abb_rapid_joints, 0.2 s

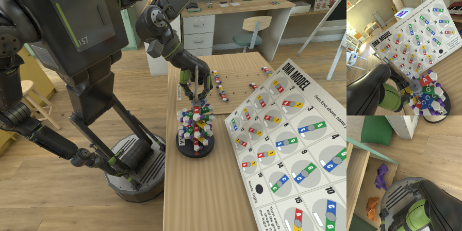R joints -34 18 -16 75 69 -20 39, 121 -144 545, 10 87 -48, 43 -47 -77, 96, tips 15 -12 123, 21 106 124, 4 106 125, -13 107 122, -28 104 102. L joints 101 14 -107 110 61 -91 129, 459 12 1000, 6 -10 -99, -88 -48 0, 11, tips 15 -36 123, 23 -61 125, 6 -62 124, -10 -43 56, -22 -42 51. Torso joints 462. Base. Camera 620 -331 1307, -41 57 -71, 85 52 -8
T_ROB_R: MoveAbsJ [-34.1,17.8,-16.2,75.0,69.1,-19.7,39.0], vmax, fine, tool0;
T_ROB_R: g_MoveTo 96.0;
T_ROB_R: Set_thumb [15.0,-12.1,123.1];
T_ROB_R: Set_index [21.1,105.7,124.2];
T_ROB_R: Set_middle [4.0,106.3,125.3];
T_ROB_R: Set_ring [-12.5,106.7,121.6];
T_ROB_R: Set_little [-28.1,104.4,102.2];
T_ROB_L: MoveAbsJ [100.9,14.2,-106.5,110.4,61.3,-90.6,129.4], vmax, fine, tool0;
T_ROB_L: g_MoveTo 10.8;
T_ROB_L: Set_thumb [15.3,-35.6,122.9];
T_ROB_L: Set_index [23.2,-61.2,124.7];
T_ROB_L: Set_middle [6.1,-61.6,124.1];
T_ROB_L: Set_ring [-10.5,-42.8,55.6];
T_ROB_L: Set_little [-22.0,-41.6,50.9];
Set_torso [461.6];
Set_base [0.0,0.0,0.0];

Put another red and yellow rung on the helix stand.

T_ROB_L: MoveAbsJ [100.2,13.2,-106.5,109.4,61.7,-92.0,131.5], vmax, fine, tool0;
T_ROB_L: g_MoveTo 0.0;
T_ROB_L: Set_thumb [16.5,-51.4,117.1];
T_ROB_L: Set_index [21.8,-51.5,121.5];
T_ROB_L: Set_middle [5.8,-54.2,121.0];
T_ROB_L: Set_ring [-10.7,-43.1,55.2];
T_ROB_L: Set_little [-21.6,-41.6,50.9];
Set_base [0.0,-0.2,0.0];
